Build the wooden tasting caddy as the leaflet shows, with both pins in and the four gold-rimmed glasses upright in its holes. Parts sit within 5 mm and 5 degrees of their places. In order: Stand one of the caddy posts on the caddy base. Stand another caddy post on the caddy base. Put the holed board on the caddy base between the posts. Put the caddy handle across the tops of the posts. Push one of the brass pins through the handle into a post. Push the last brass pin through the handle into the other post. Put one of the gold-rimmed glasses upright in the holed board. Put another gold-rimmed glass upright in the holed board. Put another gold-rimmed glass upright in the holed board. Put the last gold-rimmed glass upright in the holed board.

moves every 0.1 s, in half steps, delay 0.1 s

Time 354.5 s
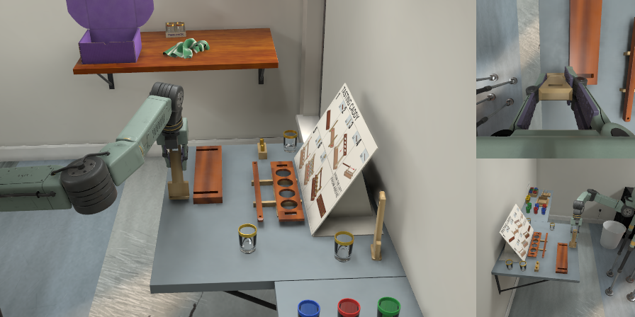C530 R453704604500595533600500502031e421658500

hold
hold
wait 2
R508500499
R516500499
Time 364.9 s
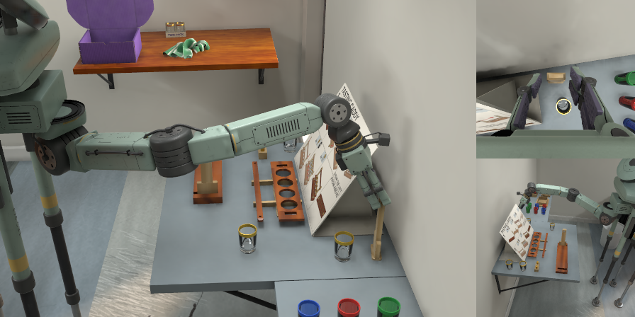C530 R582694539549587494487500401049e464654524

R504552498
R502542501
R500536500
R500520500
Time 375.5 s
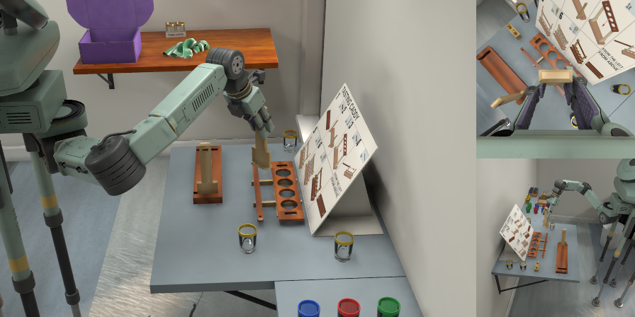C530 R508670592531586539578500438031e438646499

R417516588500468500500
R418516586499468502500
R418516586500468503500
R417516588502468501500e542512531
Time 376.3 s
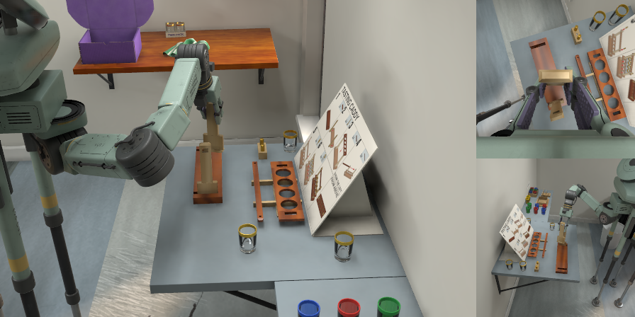C530 R474678628511587549598500478031e453647512

R422524587500472500500
R425528586502474501500
R430534587502476501500
R441546588502482501500
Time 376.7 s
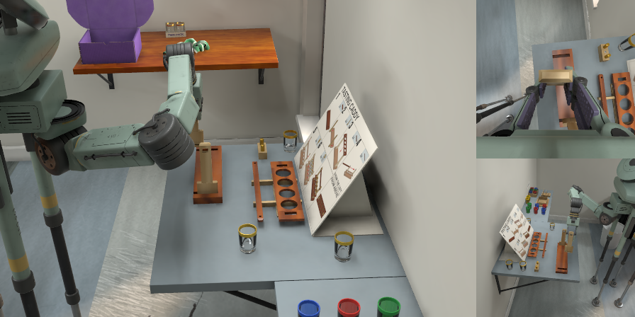C530 R459683646501587550600501497031e462645526

R451558588501488498500
R462566584501494498500
R471568578
R489562554502500501500
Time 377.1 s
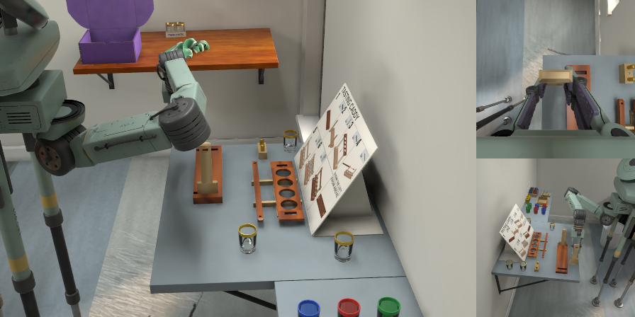C530 R450696664498587550600500503031e470644545

R501548528
R507528510
R505512504
R503504502
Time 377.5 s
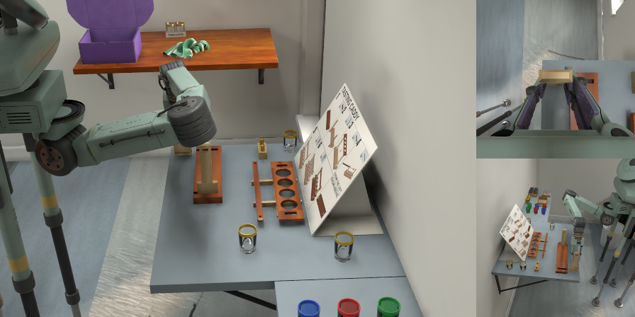C530 R450703668498586550600501503031e472646549

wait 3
R500500500
hold
hold
R507504500
R516506499
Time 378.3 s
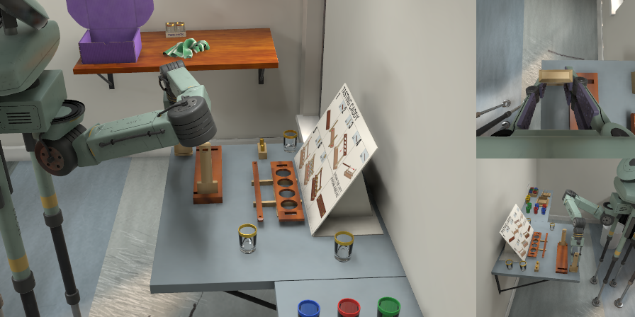C530 R451704668498586550600501503031e472646549

R520504500
R520500500500500497500
R522500501
R529500502
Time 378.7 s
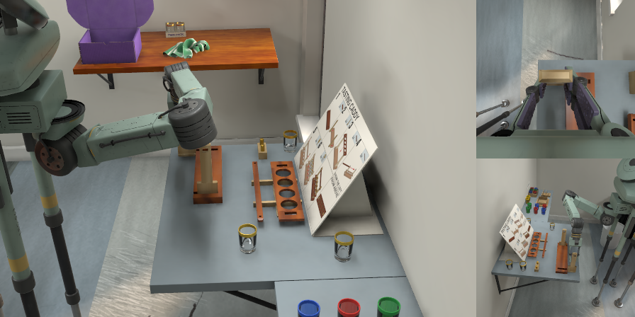C530 R455704668499587550600500503031e472647548

R542500501
R554500501
R556500502
R553500502500502500500
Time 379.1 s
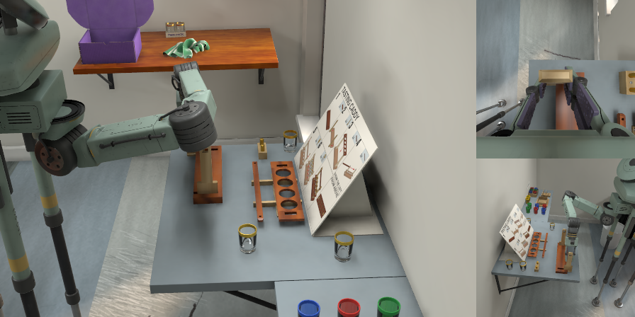C530 R464704668499587550600500503031e473650547

R539500502
R527500500
R514500501
hold
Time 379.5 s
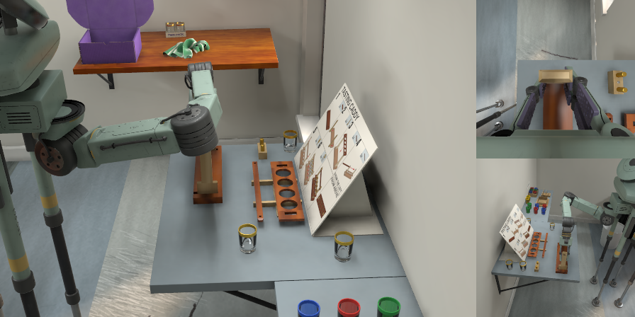C530 R471704668499587550600500502031e473652547

hold
R500500500
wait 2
R500500500500500500517
hold
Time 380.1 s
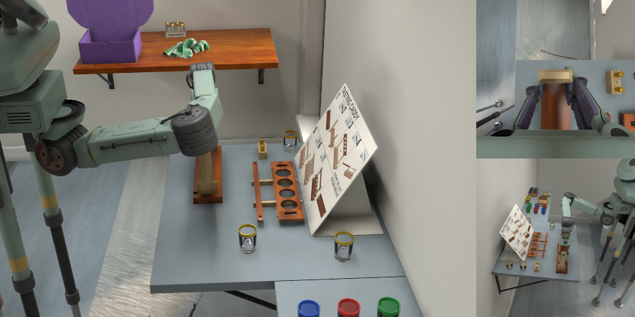C530 R472704669499587550600500502031e473652547

hold
hold
hold
hold
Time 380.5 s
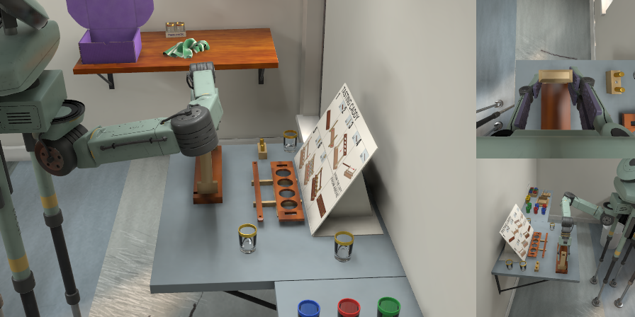C530 R472704669499587550600500502048e473652547

hold
hold
hold
hold
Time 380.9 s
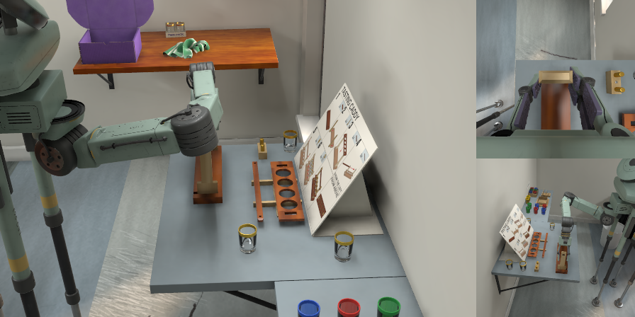C530 R472704669499587550600500502048e473652547

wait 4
R500496500
R500472500
R500444500
R500416500
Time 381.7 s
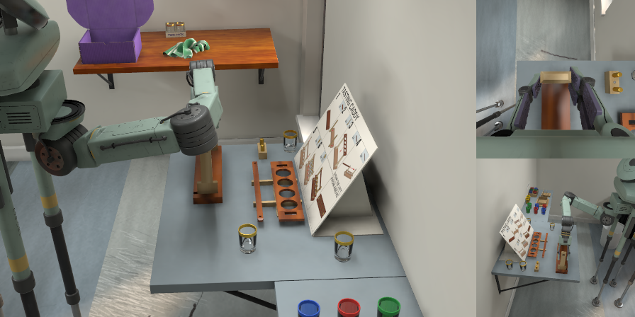C530 R471699668499587550600500502048e472649547

R501406498500500500536
R510422487497500500500
R522450474
R543482450493500500500
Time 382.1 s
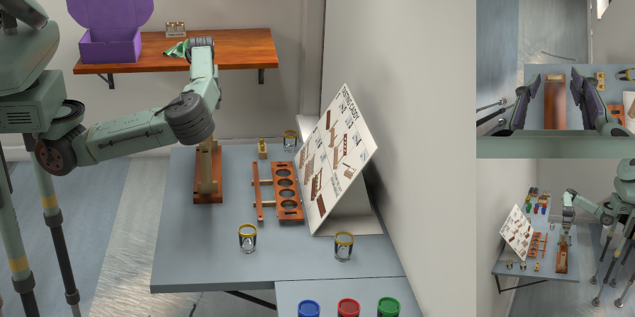C530 R473683666499587549600500502062e470643546

R560502427488500499500
R568518416487500500500
R574528415484500501500
R576540419484500501500
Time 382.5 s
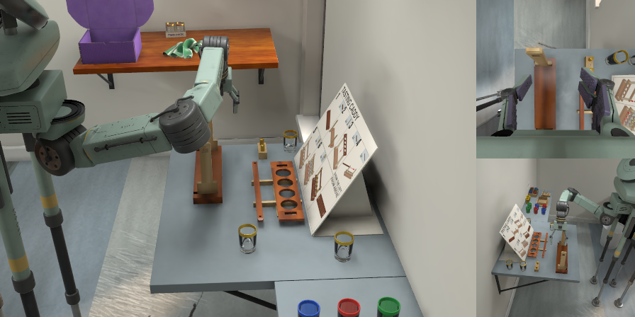C530 R486686650499591542600500502084e468646538

R575546424486500499500
R575550426488500499500
R575552426488500499500
R573552430488500499500
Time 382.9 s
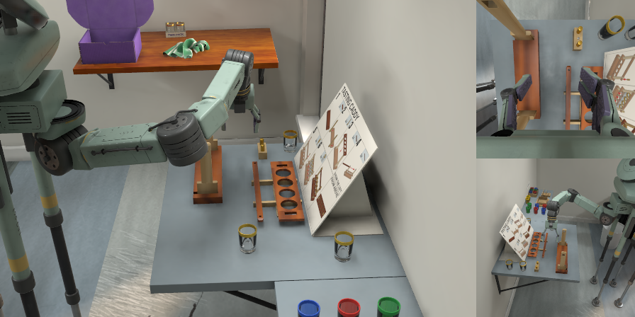C530 R502696634499594533600500503084e467651532

R573550430490500500500
R574552428493500500500
R575552426496500499500
R571552428
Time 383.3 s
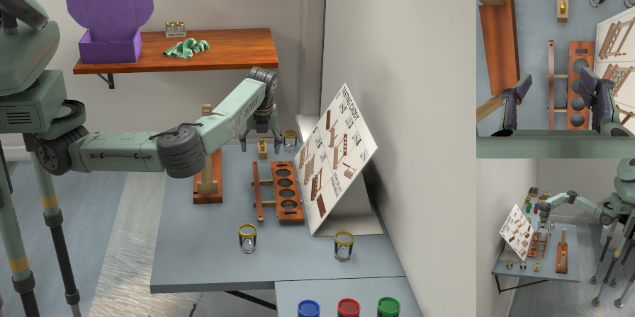C530 R517706620498596529600501503084e467657528

R568548433497502498500
R555538446
R538524463498500499500
R521514478
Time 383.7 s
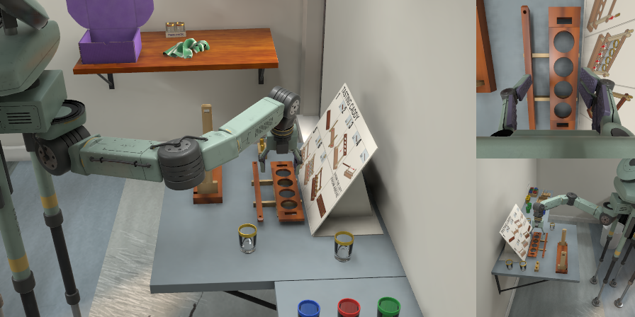C530 R528714608499596528600500502084e466662526

R513508490
hold
hold
hold
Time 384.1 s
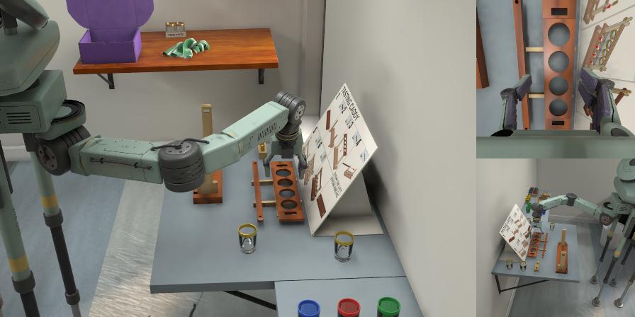C530 R530715607499596528600500503084e467662526

R500500500
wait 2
R503520502500500500497
R508538503
R508544503
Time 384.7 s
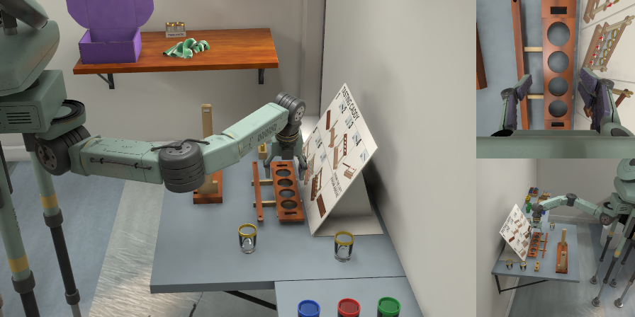C530 R530719607499596527600500503081e467664527

R505538504500500500495
R502528501
R502522501
R500520500
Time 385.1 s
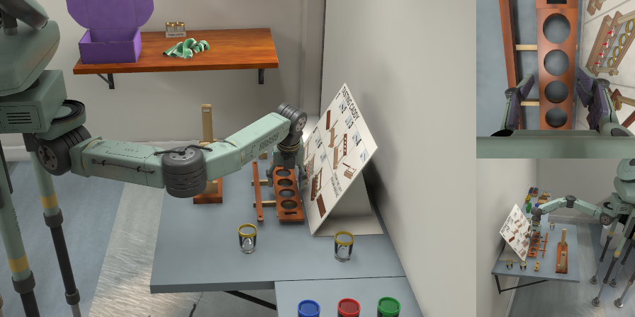C530 R531725608499596527600500503076e468667527

R500518500
R500512500
hold
hold
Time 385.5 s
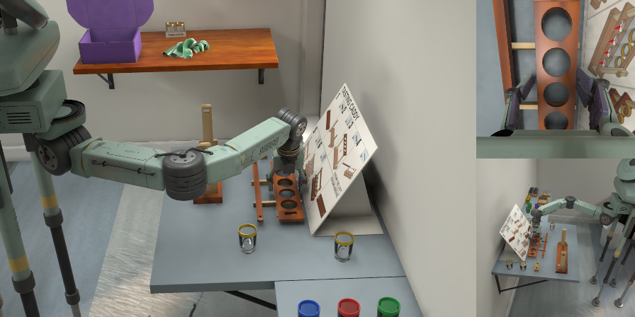C530 R531728608499596527600500503076e468669527

R500498500500500500484
hold
hold
hold
hold
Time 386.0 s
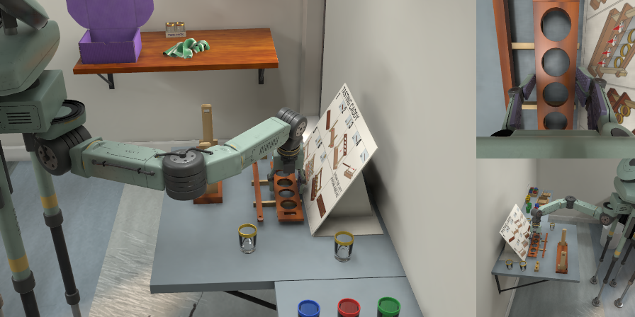C530 R531728608499596527600500503070e468669527

hold
hold
hold
R500496500
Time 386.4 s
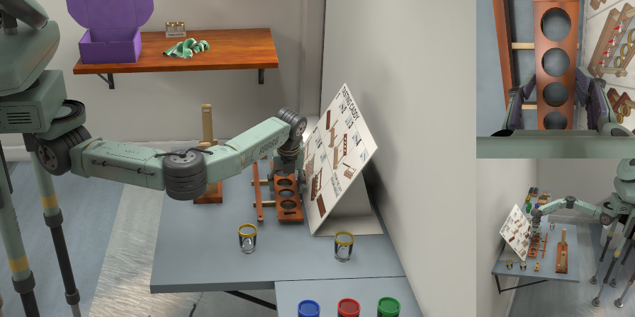C530 R531728608499596527600500503070e468669527

R497472500
R494444501
R493424500
R493420500
